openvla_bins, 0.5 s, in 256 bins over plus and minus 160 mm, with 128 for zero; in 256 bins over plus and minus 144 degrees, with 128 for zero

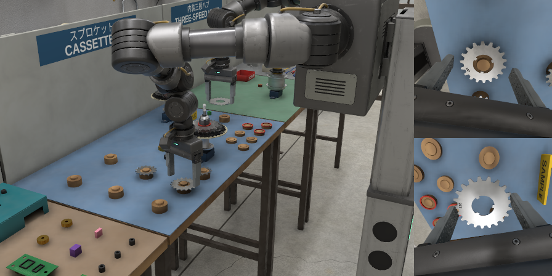R 49 -144 1741, 1 92 38, -91 -16 39, 83. L -66 108 1323, 1 93 38, -74 -25 62, 89. Base. Camera 648, 0 -93 -38

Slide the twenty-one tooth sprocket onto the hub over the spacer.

109 121 33 128 123 126 170 128 128 128 128 128 128 206 128 128 128
